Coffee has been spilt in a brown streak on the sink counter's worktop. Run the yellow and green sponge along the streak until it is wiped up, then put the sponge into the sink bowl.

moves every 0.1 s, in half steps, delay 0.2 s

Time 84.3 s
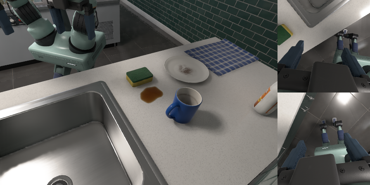C546 R383568379500600500403500525094e345517443 L454562369500600500403500525094e457513443

hold
L506502499500502500500
L516506502499506503500
L537516505497514503500
L562526507494524507500
L586536510493534510500
L603542511491540510500
L613546513490544511500
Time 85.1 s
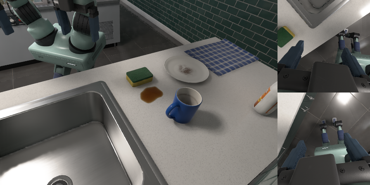C546 R383568379500600500403500525094e345517443 L458564370498600499405499531094e458513445

L618548513490546511500
L620548514487546510500
L619548512487546510500
L619548512486546508500
L619548512486546508500
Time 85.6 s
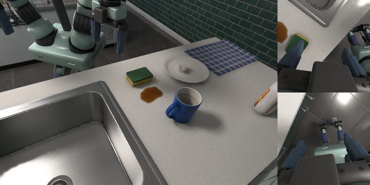C546 R383568379500600500403500525094e345517443 L480573372489599494418494557094e460514445

L615546512484544507500
L609542513483542506500
L590536510486536504500
L567526507490526502500
L541516504494516501500
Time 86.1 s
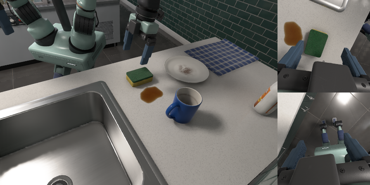C546 R383568379500600500403500525094e345517443 L503582374480597489439497580094e463517434

hold
hold
hold
L500500500
hold
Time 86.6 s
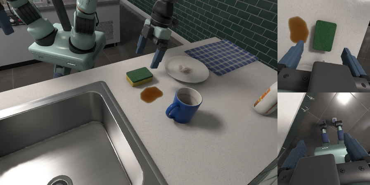C546 R383568379500600500403500525094e345517443 L512586375478597487450500586094e465521428

L500502500
L497512497
L491528495
L483554492
L480574489
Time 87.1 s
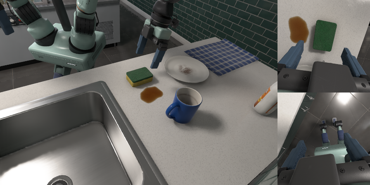C546 R383568379500600500403500525094e345517443 L512586375478597487450500586094e465521428

L478582490
L480580489
L483566492
L488550492
L492530497
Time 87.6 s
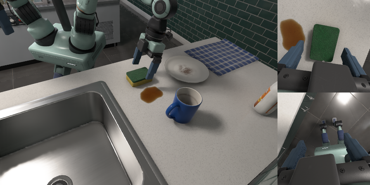C546 R383568379500600500403500525094e345517443 L509599373478597487449500586094e465522426

hold
hold
L500500500
hold
L500498500500500500460
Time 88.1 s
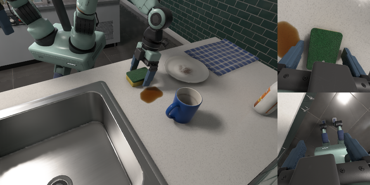C546 R383568379500600500403500525094e345517443 L507606373478597487450500586094e465522425

L500500500500500500460
L500500500500500500460
L500500500500500500477
hold
hold
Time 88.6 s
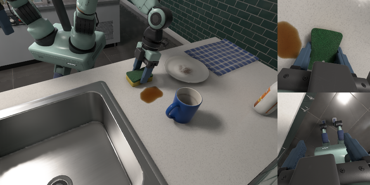C546 R383568379500600500403500525094e345517443 L507605373478597487450500586056e465522425

hold
L502494499500500500497
L501482497
L501472488504484498500
L500470476507460497500
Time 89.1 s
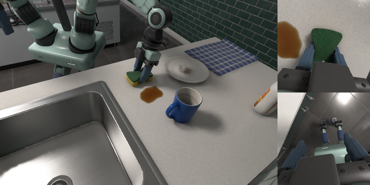C546 R383568379500600500403500525094e345517443 L507605373478597487450500586044e465522425

L499476463509436496500
L499488454510422493500
L500496452508414494500
L499502450507412492500
L499502450504410494500
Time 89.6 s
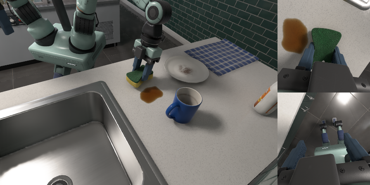C546 R383568379500600500403500525094e345517443 L507600368484598486428498570044e464522425

L499504450502412495500
L499502450498410496500
L499502450496410495500
L499502450494410496500
L500502452494412496500
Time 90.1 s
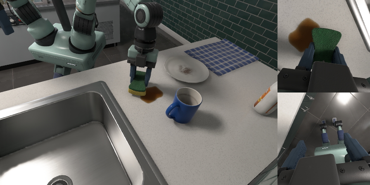C546 R383568379500600500403500525094e345517443 L507601358497599483401500517044e462522423

L500502452492414497500
L501502453489418496500
L500502461488430497500
L500502470490446498500
L501500482493466499500
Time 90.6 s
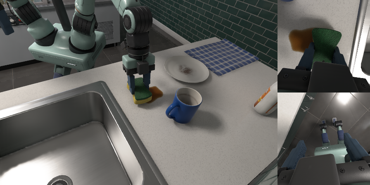C546 R383568379500600500403500525094e345517443 L507601348511598481409502458044e460523418

hold
L500500496
hold
hold
L500512500
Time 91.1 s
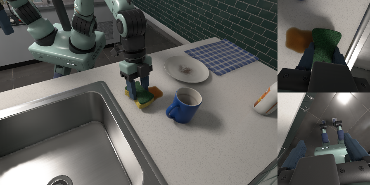C546 R383568379500600500403500525094e345517443 L507601344517597480422500437044e458524416

L502522504
L511530510
L522530519
L536522528
L548514538
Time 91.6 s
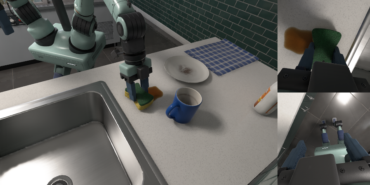C546 R383568379500600500403500525094e345517443 L507604345517597480422500437044e458524416

L555508545
L560506550
L560506550
L559506548
L560506546
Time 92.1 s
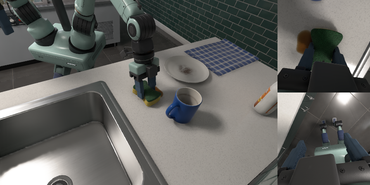C546 R383568379500600500403500525094e345517443 L515606351516596479422500437044e461524417

L559506544
L556506536
L545506528
L524504509
L502504490
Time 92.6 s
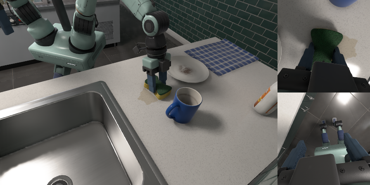C546 R383568379500600500403500525094e345517443 L526606359516596479422500437044e464525419

L479504472
L463506457
L448506449
L441506447
L438504449501500502500
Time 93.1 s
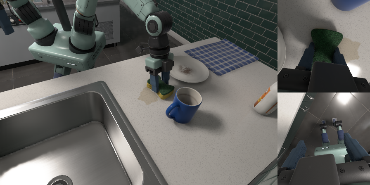C546 R383568380500600500403500525094e345517443 L527606358517596480422500437044e464526417

L438504449e474502481
L438504449
L438504449
L435500448
L433492449
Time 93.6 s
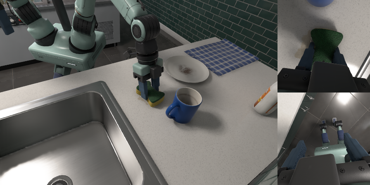C546 R383568380500600500403500525094e345517443 L516606349517597480423501437044e460526414

L429474444
L431456443
L443452451
L458460466
L476476480
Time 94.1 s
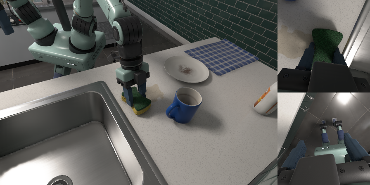C546 R383568379500600500403500525094e345517443 L504603338516597480422500437044e455527411

hold
hold
hold
hold
hold
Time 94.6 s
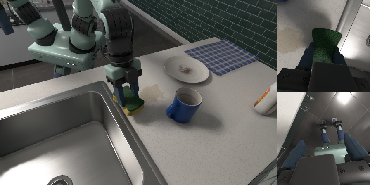C546 R383568379500600500403500525094e345517443 L498598334516597480422500437044e453527410

L490500493
L479500483
L458500464
L438500445
L419500427
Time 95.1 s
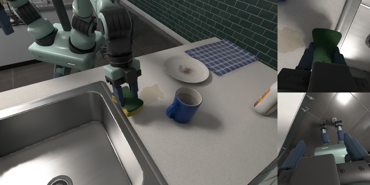C546 R383568379500600500403500526094e345517443 L497598333516597480422500437044e453527409

L405500415
L398508410
L399522412
L411554424
L428584438
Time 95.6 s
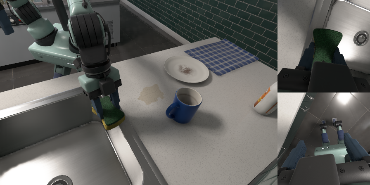C546 R383568379500600500403500525094e345517443 L482598319516597480422500437044e446533401

L453612460
L475628478
L490636491
L497640497
L500634500
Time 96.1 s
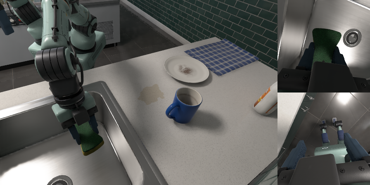C546 R383568379500600500403500525094e345517443 L469614308516597481422500437044e440545390

L500624500
L500604500
L500584500
L500562500
L501546502
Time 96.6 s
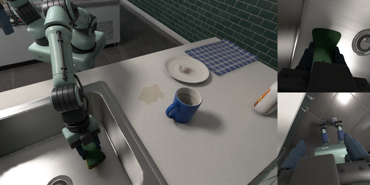C546 R383568379500600500403500525094e345517443 L468640307516597480422500437044e439554385

L501528502
L500514500
hold
hold
hold
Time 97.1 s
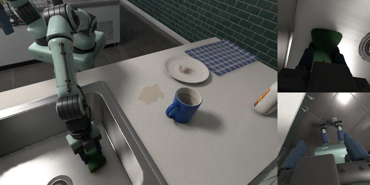C546 R383568380500600500403500525094e345517443 L468648307516597480422500437044e439558383

hold
L501504502500500500540
L501500502500500500540
L501490502500500500540
L500472500500500500521
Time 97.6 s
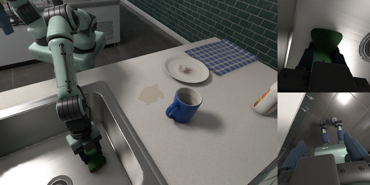C546 R383568380500600500403500525094e345517443 L468648307516597480422500437044e439558383

L499442498
L499414498
L499388498
L500370500
L497362503e495448528
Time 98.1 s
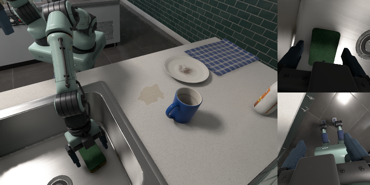C546 R383568379500600500403500525094e345517443 L468642307516597480422500437094e439555385

L498358505
L490360513
L485362520
L479372527
L477384528
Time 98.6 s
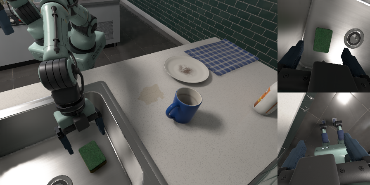C546 R383568379500600500403500525094e345517443 L468615308516597480422500437094e439544391

L480412524
L486438517
L493466510
hold
hold
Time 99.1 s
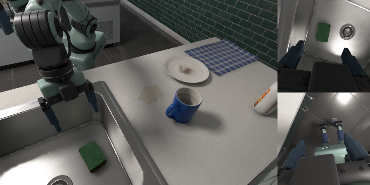C546 R383568379500600500403500525094e345517443 L464594313516597480422500437094e438535398

hold
hold
hold
hold
hold
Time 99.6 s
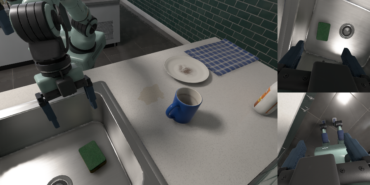C546 R383568379500600500403500525094e345517443 L463592313516597480422500437094e438535398

hold
hold
hold
hold
hold
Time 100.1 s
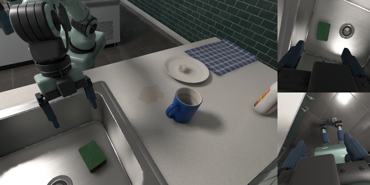C546 R383568379500600500403500525094e345517443 L463592313516597480422500437094e438535398

hold
hold
hold
hold
hold
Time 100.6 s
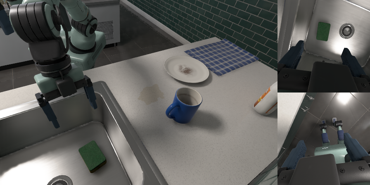C546 R383568379500600500403500525094e345517443 L463592313516597480422500437094e438535398

hold
hold
hold
hold
hold
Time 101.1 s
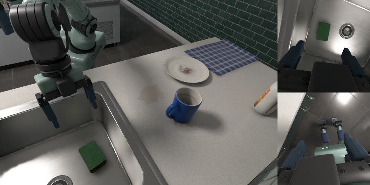C546 R383568379500600500403500525094e345517443 L463592313516597480422500437094e438535398

done
